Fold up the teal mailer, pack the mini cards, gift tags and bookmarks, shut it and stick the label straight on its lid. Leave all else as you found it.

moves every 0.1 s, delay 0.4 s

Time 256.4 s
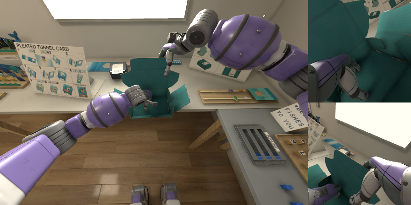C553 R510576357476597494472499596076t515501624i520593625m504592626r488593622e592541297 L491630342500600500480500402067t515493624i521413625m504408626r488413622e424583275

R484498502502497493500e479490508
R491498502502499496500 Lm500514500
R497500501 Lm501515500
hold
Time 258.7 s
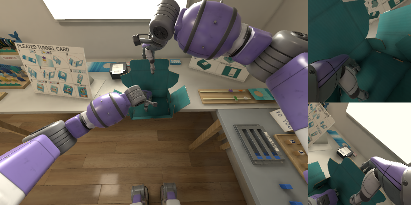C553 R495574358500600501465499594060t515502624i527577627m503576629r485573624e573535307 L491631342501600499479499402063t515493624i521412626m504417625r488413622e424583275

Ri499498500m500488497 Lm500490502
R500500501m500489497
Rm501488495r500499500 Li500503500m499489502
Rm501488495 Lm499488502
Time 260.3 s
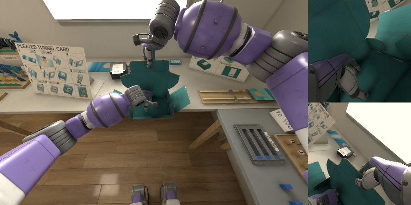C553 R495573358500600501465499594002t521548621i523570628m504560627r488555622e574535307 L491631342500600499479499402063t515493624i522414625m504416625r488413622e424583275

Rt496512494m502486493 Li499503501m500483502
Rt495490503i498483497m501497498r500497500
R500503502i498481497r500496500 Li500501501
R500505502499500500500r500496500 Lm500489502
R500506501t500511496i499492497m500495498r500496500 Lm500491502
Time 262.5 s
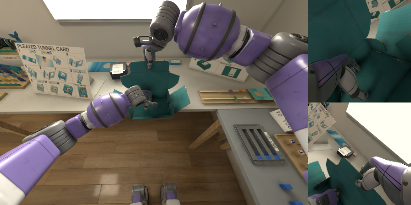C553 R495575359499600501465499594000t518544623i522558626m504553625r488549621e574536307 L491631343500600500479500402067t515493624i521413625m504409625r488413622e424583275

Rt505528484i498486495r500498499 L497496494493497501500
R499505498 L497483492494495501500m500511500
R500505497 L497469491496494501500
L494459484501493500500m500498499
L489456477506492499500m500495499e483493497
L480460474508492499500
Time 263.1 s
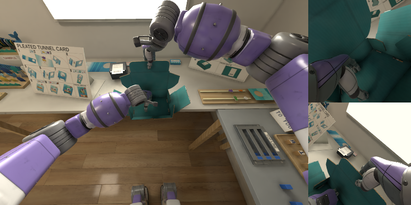C553 R495575358499600501465499594000t518544623i522558626m504553624r488549621e574536306 L491630341499600497481497402065t515493624i521413625m504413627r488413622e424583275

L471468475508493498500
L459479478507495496500m500499500
L449489480505496495500
Rt506528484m500491496 L443494482504496494500e444477452
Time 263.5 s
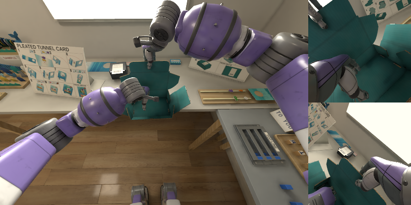C553 R495575358499600501465499594000t518544622i522558626m504553625r488549622e574536306 L488614334500600499491499400064t515493624i521413625m504416626r488413622e420580275

L443495484504497494500e446467448
L443498486504498493500e450457444
L442501488504498492500e456447443
L445504490504499491500
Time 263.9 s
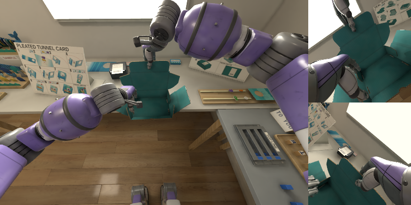C553 R495574358499600501465499594000t518544622i522558626m504553625r488549622e574536306 L473604325505599510500510400065t515493624i521413625m504414625r488413622e404577263

L451508492504500489500
L467521494504501486500
L485533496504502484500
L497535497503503486500
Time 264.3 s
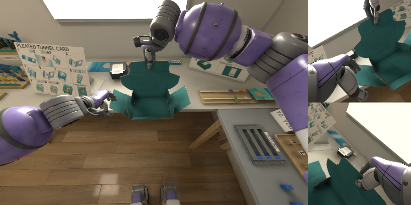C553 R495574358499600501465499594000t518544622i522558626m503553625r488549622e574536306 L449603319515598516505516401065t515493624i521413625m504413625r488413622e382559240

Rt507529483i499486495 L501529498502503489500
L502516499
L501507500501500498500
R499505499
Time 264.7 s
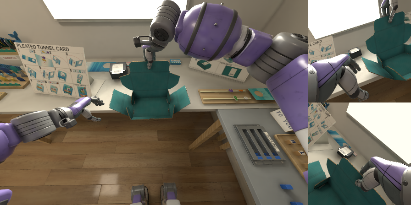C553 R495574358499600501465499594000t518544622i522558626m503553625r488549622e574536306 L435610316533592522507521402065t515493624i521413625m504413625r488413622e377544228

hold
L502499500t500503500i500497500m500497500r500498500
L510495500500500501500t500508500i500492500m500492500r500492500
L519490501
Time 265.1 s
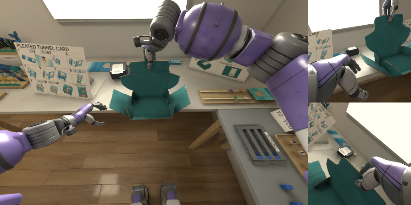C553 R495574358499600501465499594000t519545622i522558626m503553625r488549622e574536306 L436618315542588523507522403065t515493624i521413625m504413625r488413622e377549226

L528485501500500501500
L534482501499500502500
L537481501499500503500
L537483502500499504500e510524519
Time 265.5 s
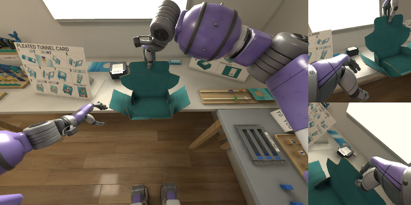C553 R495574358499600501465499594000t519545622i522558626m503553625r488549621e574536306 L437617315542588523507523403071t515496625i521410625m504410625r488410622e378549226

L536486503500499506500
Ri498487495m502491495r500499499 L536489504500499507500
L535494503500498508500
L534499503500498509500i501499501
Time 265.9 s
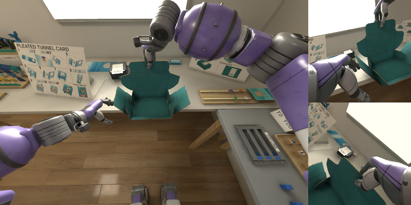C553 R495574358499600501465499594000t519545622i522558626m503553625r488549621e574536306 L451610316539589523506522403081t515501624i521406625m504406625r488405622e380556231

L531505503501498509500
Rt506529483i499487496m500489495r500499500 L529509502502498510500
R499505499 L526513501503498510500e535527519
L525516501504497510500e533524515
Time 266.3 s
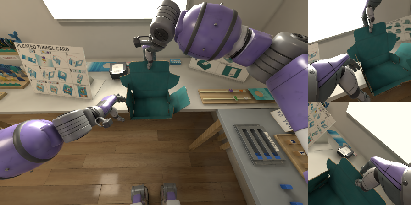C553 R495575358499600501465499594000t519545622i522558626m505553625r488549621e574536306 L466605317530592524506523403081t515501624i520406625m504406625r488405622e388570241

L521519501505497510500i502501500
L514519500506497509500
L500512498508497504500i502502500
L486505496511496498500i502503500
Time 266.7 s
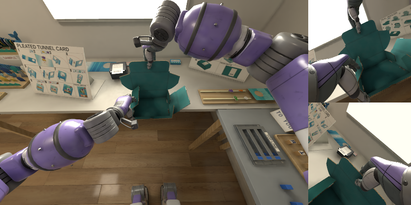C553 R495575358500600501465499594000t520545622i522559627m505553625r487549622e574536306 L477608318516595527506526404081t515501624i520404626m504406625r488405622e403584251

L476505494513494496500
L472509493514492496500i500503500
L475513493512492497500e486497476
L481515495508493499500i499503500e492499483
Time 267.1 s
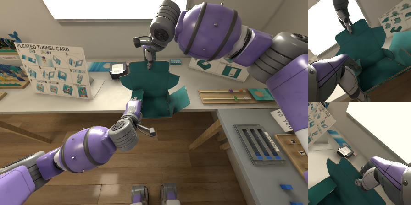C553 R495575358499600501465499594000t520545622i522559627m505553625r487549622e574536306 L482614318504593537508536407082t515501624i521403625m504406625r488405622e412591252

L490511497504496500500
hold
hold
Li500501500
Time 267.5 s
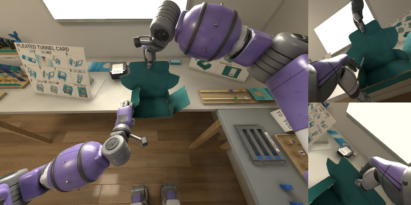C553 R495575358499600501465499594000t520545622i522559627m505553625r487549622e574536306 L473616316504584554520553417081t515501624i522405625m504406625r488405622e405590241

Rt506529482m500488493r500498499
hold
L499501500
L498500500
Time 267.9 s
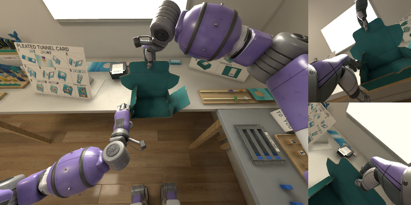C553 R495575358499600501465499594000t520545622i522559627m505553625r487549622e574536306 L470618316502582558523556420080t515501624i521406625m504406625r488405622e405590238

L499500500i499501501
hold
hold
hold
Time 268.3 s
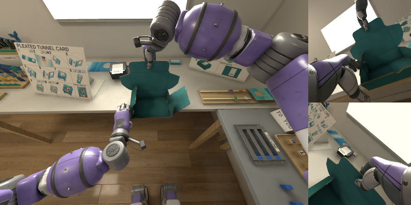C553 R495575358500600501465499594000t520545622i522559627m506554624r487549621e574536306 L470618315502582558522556420081t515501624i521406625m504406625r488405622e405590238

L499500504t500495500i501504500m500505500r500505500
L499499508
L499498513t500495500i501504500m500505500r500505500
L499498515499501500500t500495500i501504500m500504500r500504500
L499497517i500502500m500501500
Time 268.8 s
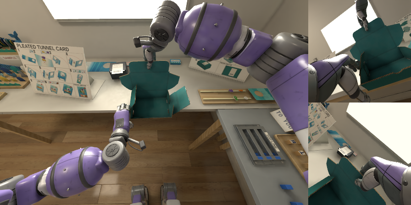C553 R495575358499600501465499594000t520546622i522559627m506554624r487549621e574536306 L470618315502582557522556420081t515501624i520405626m504406625r488405622e404590238

L499496516t500484499i500508500m500505499
L500496516499501500500t501473498i500514500m500508499r500505500
L501497515499502500500m500507499r500504500e499495512
R499505498t504529482m499487493 L506497513497507501500t501484498i500511499m500508500r500505500
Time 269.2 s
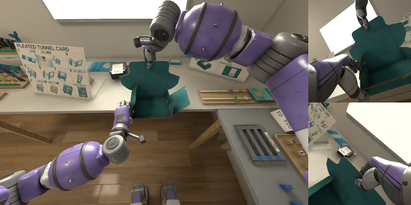C553 R495575358500600501465499594000t520546622i522559627m506554624r487549621e574536306 L470617321502582557522555419068t515495624i521411625m504412625r488411622e405590241

R499505497 L512498509495511503500t501494499m500507500r500509500
L514500506493514505500t501500500i501505500r500511500
R499504498m500488494r501497499 L513504503492515506500t501498500i501504500m500504500r500510500
L512508502492516506500t501499500i501502500r500506500
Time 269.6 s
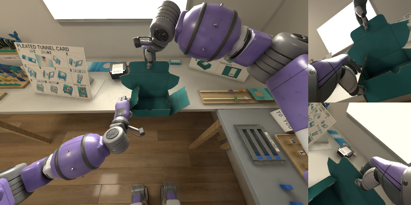C553 R495575358500600501465499594000t521546622i522559627m506554624r487549621e574536306 L470616327503583556520554418043t515478624i520421626m504419624r488416622e405589245

L512510502492515506500i501503500r500504500
Rm502490495 L510511501492513505500t501500500r500503500
L508512500493510504500t501500500m501502501
L505512499495507502500t501500500i500499500
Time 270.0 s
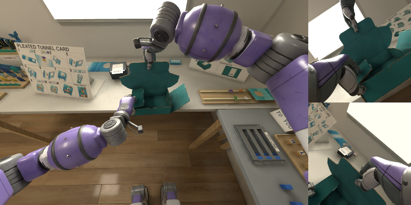C553 R495575357500600501465499594000t519545622i522559627m503553624r487549622e574536306 L475616329507588547500547412038t515477624i520424625m504426624r488427622e403585250

hold
hold
hold
L501511499
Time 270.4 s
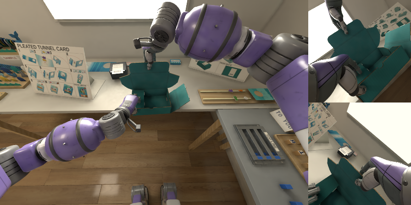C553 R495575357500600501465499594000t519545622i522559627m503554624r487549622e575536307 L478617329506592540482540410038t515479624i521427625m504425624r487429621e402581255

Lt500501500
hold
hold
R499504501 L501509500494500499500t500513500i500488500m500488500r500484501
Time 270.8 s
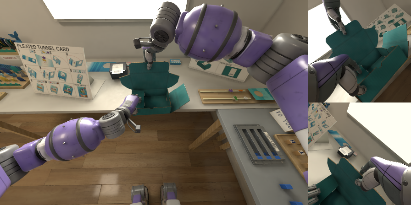C553 R495575357500600501465499594000t520546622i522559627m503554625r487549622e574536307 L478617329507592540480540411039t515479624i521425625m504425625r487429621e401580256

R499504502 L501508500491499500500
R499504504t504529482m502489494 L500505501488499501500t500502500i500500499m500499501r500495501e502493514
R499504504 L500501502487499501500t500501500i500501500m500499501r500498500e502490517
R499504503 L500500502489499501500t500503500i500497500m500496501r500496500
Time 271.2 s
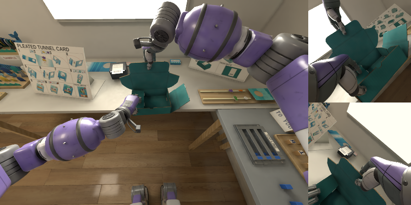C553 R495575357500600501465499594000t520546622i522559627m503554625r487549622e574536307 L478617329507592539480540410040t515480624i521425625m504426625r487429621e402580256

Lt500506500m500493500r501494499
Lr501494499
R500500501500500500500 L500500501500500500500m499495500r500499500
L500500501m499497501r500501500
